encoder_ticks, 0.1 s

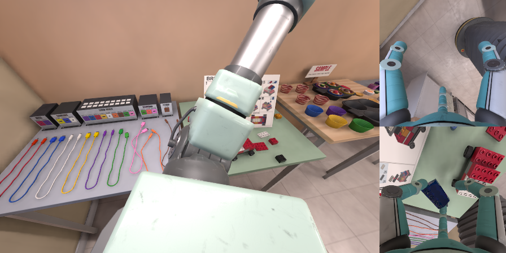R joints 25 147 -113 125 -43 22 -3, -76 -554 110, 1 0 -100, -23 97 0, 66, tips 0 -42 144, 31 18 142, -38 23 147. L joints 128 86 -94 130 -127 150 -88, 270 408 260, 0 0 -100, 25 -97 0, 142, tips 0 82 147, 71 -41 147, -71 -41 147. Torso joints 299. Base. Head -80 45. Camera 35 -80 557, 12 -70 -71, -98 -17 0
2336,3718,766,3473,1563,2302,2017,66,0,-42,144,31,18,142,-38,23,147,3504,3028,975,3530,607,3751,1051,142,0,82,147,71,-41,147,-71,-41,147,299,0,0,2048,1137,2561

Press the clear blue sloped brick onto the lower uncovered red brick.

2338,3726,675,3455,1713,2283,1644,51,0,-38,144,31,18,142,-34,18,146,3503,3029,975,3531,608,3749,1053,142,0,82,147,71,-41,147,-71,-41,147,300,0,0,2048,1137,2561
